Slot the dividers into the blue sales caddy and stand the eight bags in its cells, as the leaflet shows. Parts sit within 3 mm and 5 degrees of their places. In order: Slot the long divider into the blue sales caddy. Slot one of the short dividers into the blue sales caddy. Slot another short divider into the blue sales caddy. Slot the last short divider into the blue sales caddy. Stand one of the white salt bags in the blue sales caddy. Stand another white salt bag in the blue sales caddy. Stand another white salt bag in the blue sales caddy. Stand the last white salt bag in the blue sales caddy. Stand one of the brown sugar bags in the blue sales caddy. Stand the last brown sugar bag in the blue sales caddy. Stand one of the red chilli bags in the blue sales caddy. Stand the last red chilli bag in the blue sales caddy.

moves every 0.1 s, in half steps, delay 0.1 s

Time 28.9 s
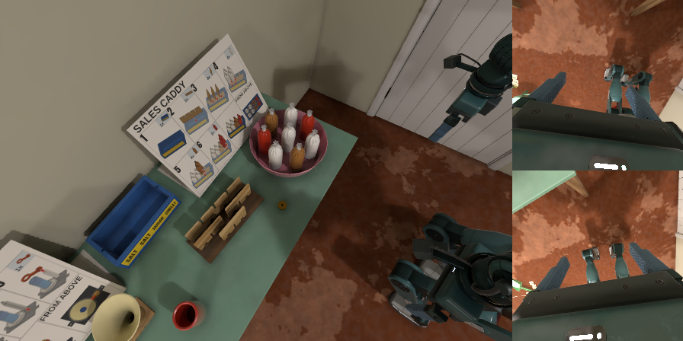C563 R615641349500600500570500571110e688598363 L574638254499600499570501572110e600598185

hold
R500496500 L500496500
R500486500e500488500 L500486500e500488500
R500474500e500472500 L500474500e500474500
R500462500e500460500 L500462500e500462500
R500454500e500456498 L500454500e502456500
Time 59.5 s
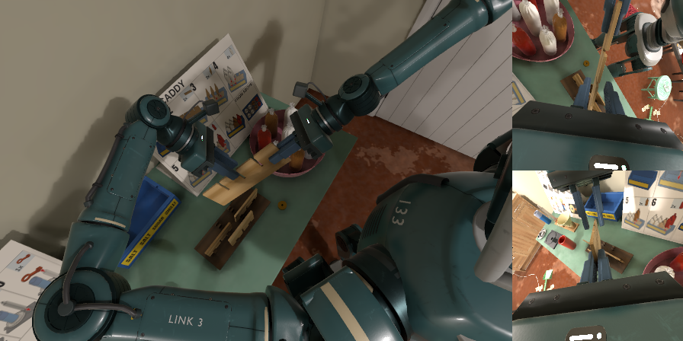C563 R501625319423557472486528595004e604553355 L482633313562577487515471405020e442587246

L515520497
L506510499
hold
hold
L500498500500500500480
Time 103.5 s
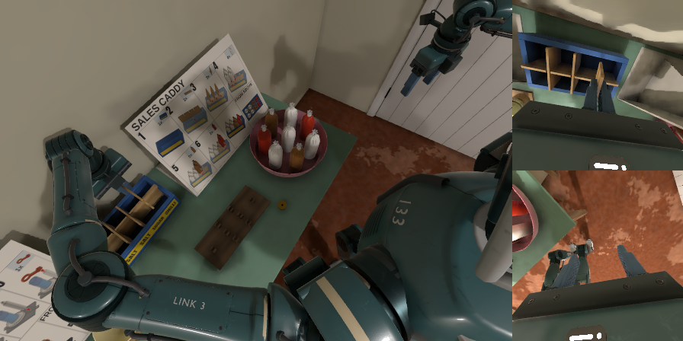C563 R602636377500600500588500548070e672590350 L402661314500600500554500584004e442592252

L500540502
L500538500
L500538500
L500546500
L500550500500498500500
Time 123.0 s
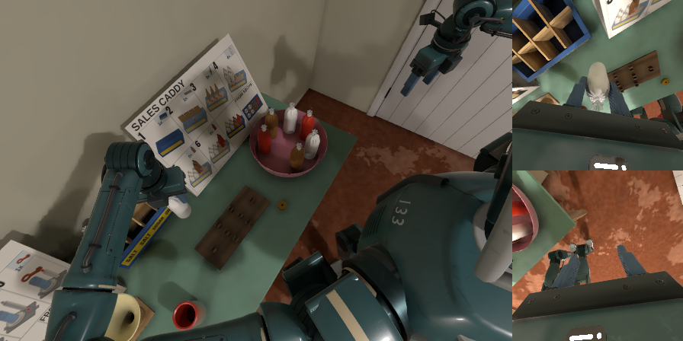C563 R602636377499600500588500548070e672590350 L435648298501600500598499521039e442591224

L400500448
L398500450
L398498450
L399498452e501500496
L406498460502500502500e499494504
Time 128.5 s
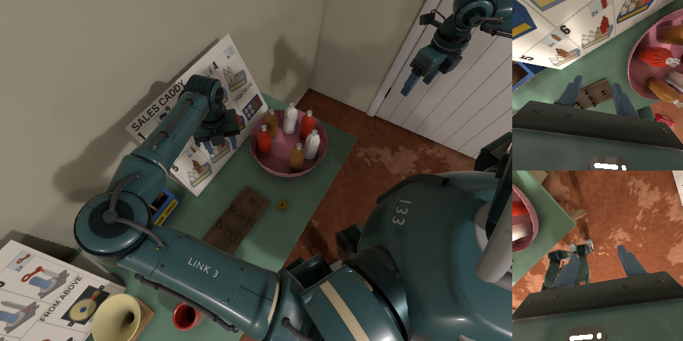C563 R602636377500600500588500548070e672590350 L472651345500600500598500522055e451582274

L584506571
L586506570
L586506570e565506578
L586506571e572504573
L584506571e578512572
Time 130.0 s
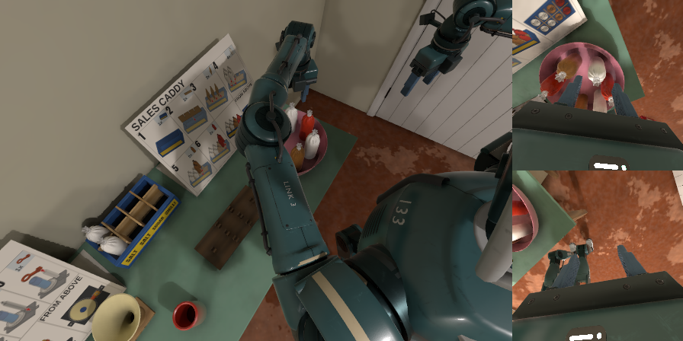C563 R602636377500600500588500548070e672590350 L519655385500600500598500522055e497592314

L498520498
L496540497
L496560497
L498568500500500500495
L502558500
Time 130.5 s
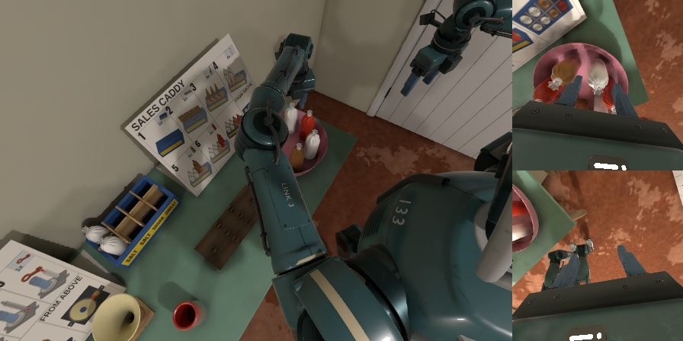C563 R602636377500600500588500548070e672590350 L518666384500600500598500522051e497598314

L502536500
L500516500
L500506500
hold
L500500500500500500482
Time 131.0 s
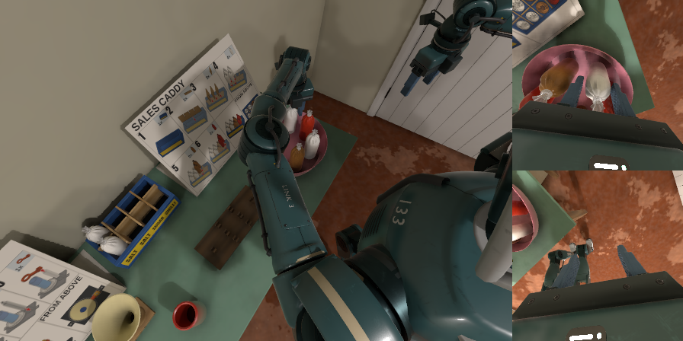C563 R602636377500600500588500548070e672590350 L518671384500600500598500522050e497601314

hold
hold
hold
hold
hold
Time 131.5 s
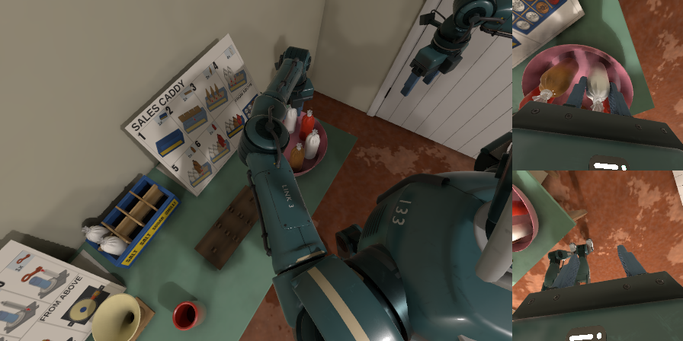C563 R602636377500600500588500548070e672590350 L518671384500600500598500522039e497601314

L500476500
L500450500500500500490e496464497
L500416500
L498394498
L491384492
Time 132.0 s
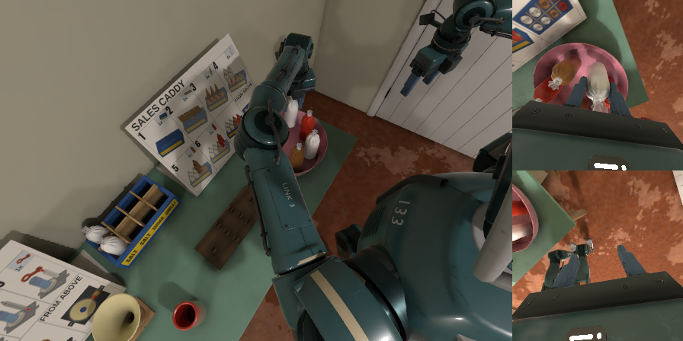C563 R602636377499600500588500548070e672590350 L518652384500600500598500522039e496592313

L479390484
L461400472e458436474
L442412462500500502500
L426430451
L417450443
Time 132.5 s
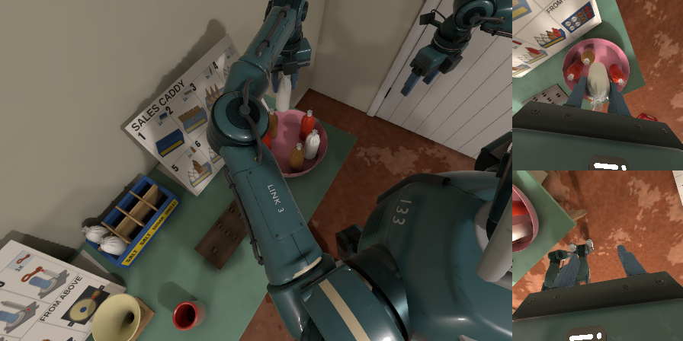C563 R603636377500600500588500548070e672590350 L507631376499600500598500522039e483577305

L408472440e416478437
L404488437e419488434
L404496437e424496430
L404500437e432498430
L402500436e439500427
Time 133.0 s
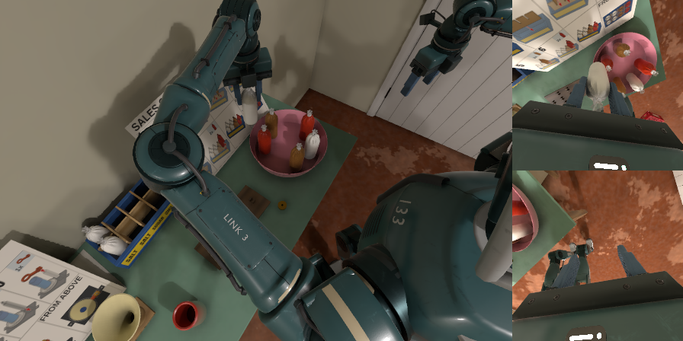C563 R602636377499600500588500548070e672590350 L482627360500600500598500522039e463574287

L404498437500500500500e443506426
L404498437e449508425
L404498437e457508429
L404502437e463510430
L404504439e468512433
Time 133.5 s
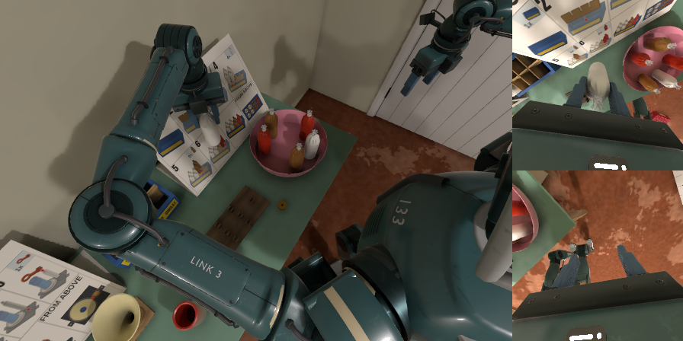C563 R602636377499600500588500548070e672590350 L457627342500600500598500522039e450576268

L404510439e472518436
L406518439500500500500e475520438
L408526440e479524439
L408530440e484522448
L408532440e487522453
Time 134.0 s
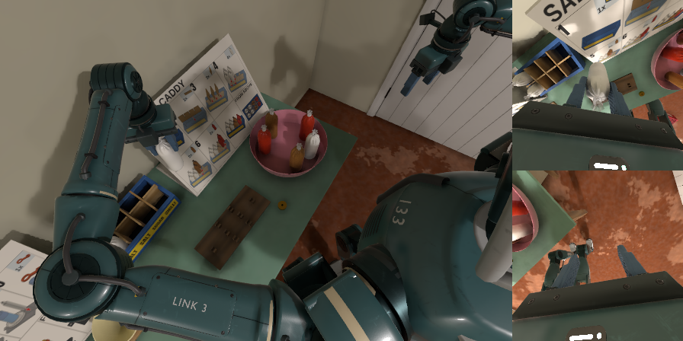C563 R602636377500600500588500548070e672590350 L432633325500600500598500522039e444582252

L407532442e490522457
L409532442e491524464
L410532440e494520468
L410530440e494518477
L409530442e497516483
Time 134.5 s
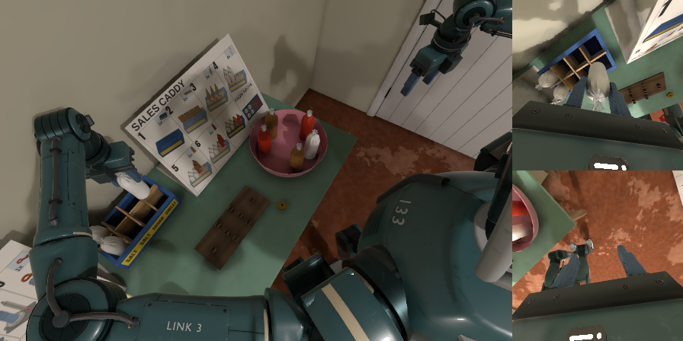C563 R602636377500600500588500548070e672590350 L408642309500600500598500521039e441587242

L413530445e497514493
L422528450e498516502
L444518465502500500500e500508502
L467510479e500504502
L485502491
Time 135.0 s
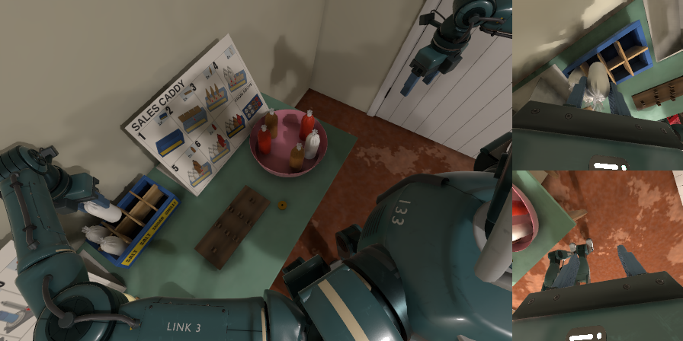C563 R602636377500600500588500548070e672590350 L390648297500600501598500521039e441590242

hold
hold
hold
hold
L500512500
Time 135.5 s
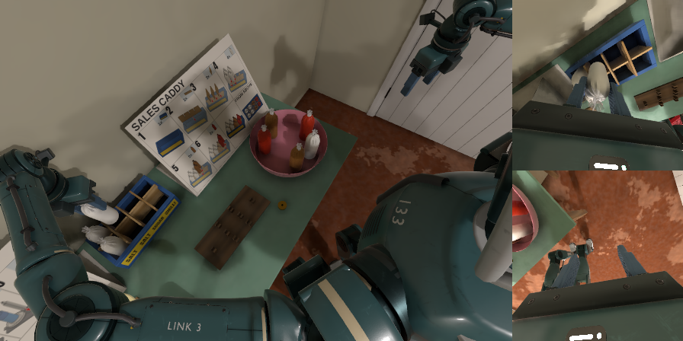C563 R602636377500600500588500548070e672590350 L390648297500600500598500521039e441590242

L500528500
L500552500
L500570502
L500574500
L500566500
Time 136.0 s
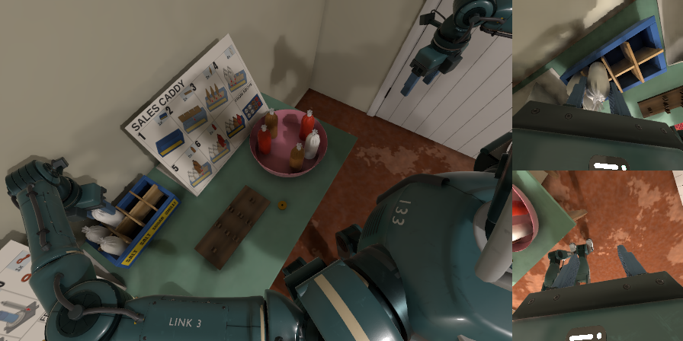C563 R602636377500600500588500548070e672590350 L390662297500600500598500521039e441596243

L500546500
L502526500
L502510500
hold
hold
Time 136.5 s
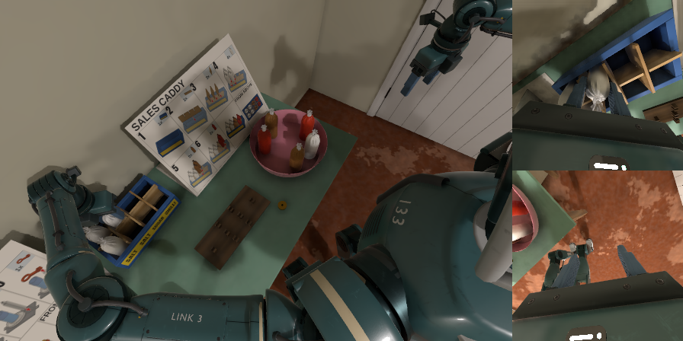C563 R603636377500600500588500548070e672590350 L390669297500600500598500521039e440599244

L500502500500500500510
L500502500500500500509
hold
hold
hold
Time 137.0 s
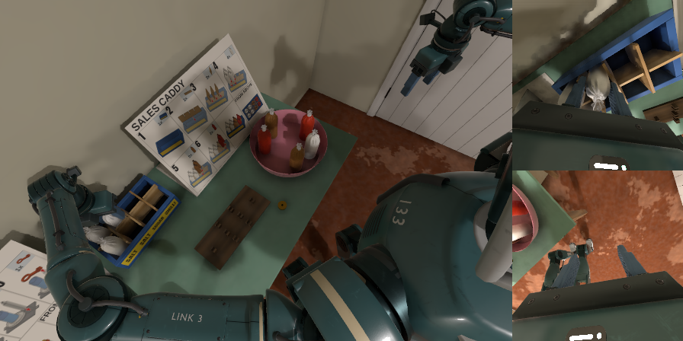C563 R602636377500600500588500548070e672590350 L390669297500600500598500521048e440599244

hold
hold
hold
L500476500500500500507
L500450500
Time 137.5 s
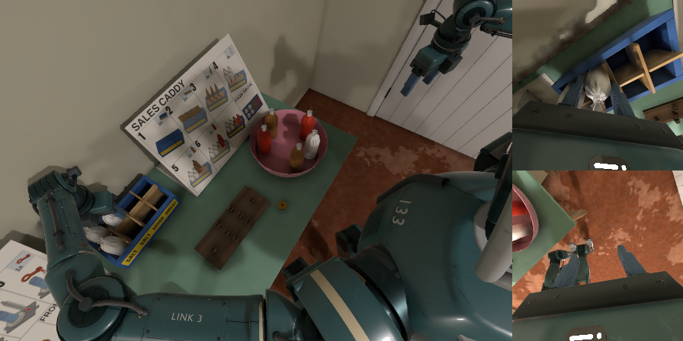C563 R602636377500600500588500548070e672590350 L390666297500600500598500521055e440598243

L502430500e502468492
L510428502
L532448512
L557474521498500500500
L581492532498502500500
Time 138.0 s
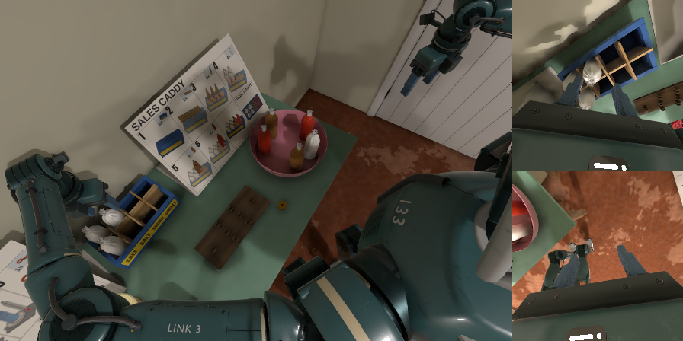C563 R602636377500600500588500548070e672590350 L396654300500600500598500521055e441592239

L598498539
L606502543e501492494
L608502543500502500500e501488506
L608502543
L608502543498502498500
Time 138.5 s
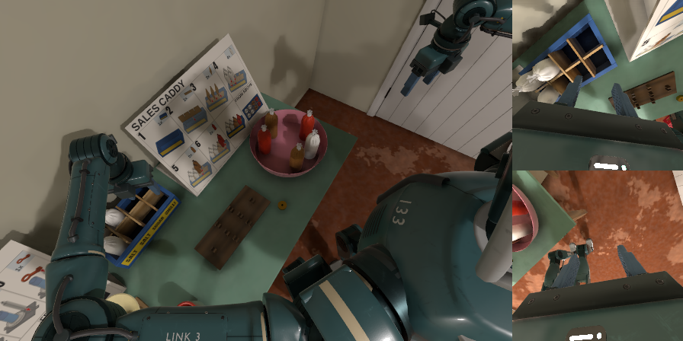C563 R602636377500600500588500548070e672590350 L426654312499600500598501520055e441590239

L606502543
L606502543500502498500e503490537
L608502543e505488546
L608500543500502500500e508486552
L606500543e511488559
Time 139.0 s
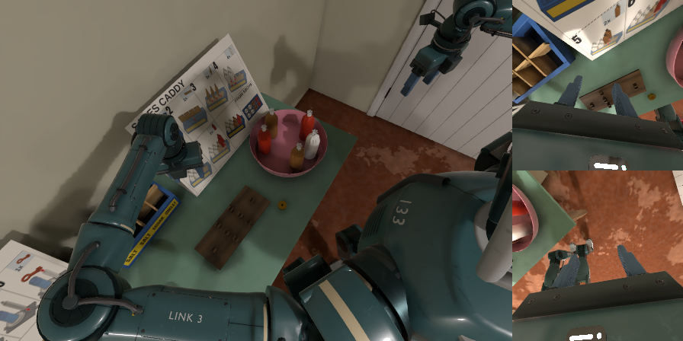C563 R602636377500600500588500548070e672590350 L452654323499600500598501518055e442588250

L606500543500502500500e516486566
L606502543e521490573
L606502543500504498500e525492574
L606502543e532488577
L606502543
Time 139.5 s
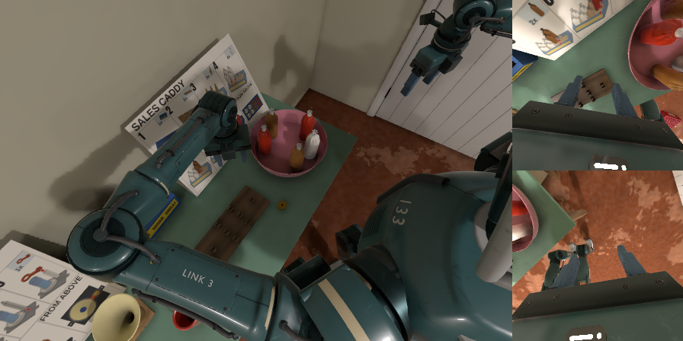C563 R602636377500600500588500548070e672590350 L480654335500600500599500516055e448585269

L605500545500502500500
L605502545
L606502543500502500500
L608502543e563496575
L608500543e570494572
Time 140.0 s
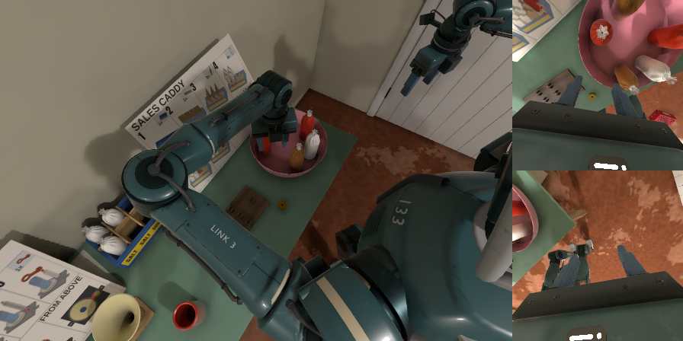C563 R602636377500600500588500548070e672590350 L511655348500600500599501515055e462584291

L604500542502502500500e573500567
L598502539e572504559
L587502535500502498500e568508550
L562500526500502498500e550506534
L538500515
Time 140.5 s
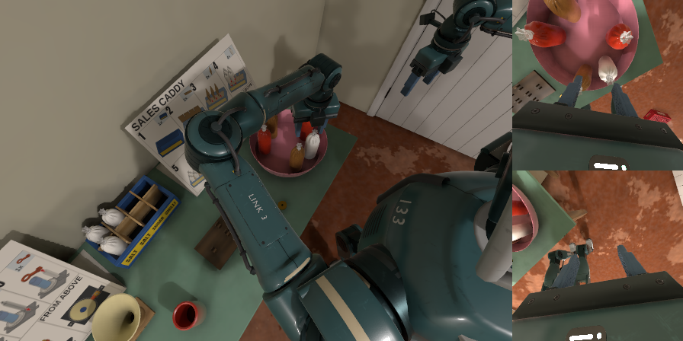C563 R603636377500600500588500548070e672590350 L532655357500600500599500513055e480585305

L517500507
hold
hold
hold
L500518502
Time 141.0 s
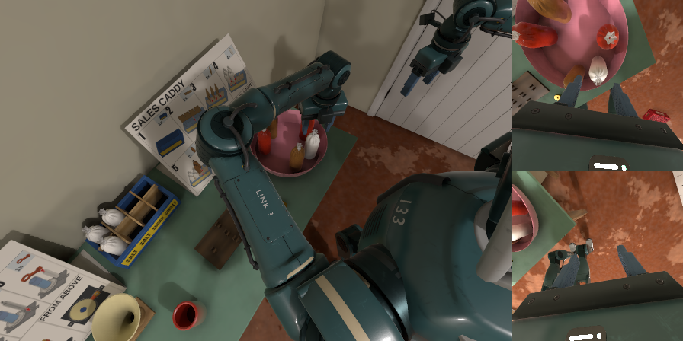C563 R602636377500600500588500548070e672590350 L534655358500600500599500513055e482585306

L501540504
L502560502
L500568502500500500495
L500558500
L500538500
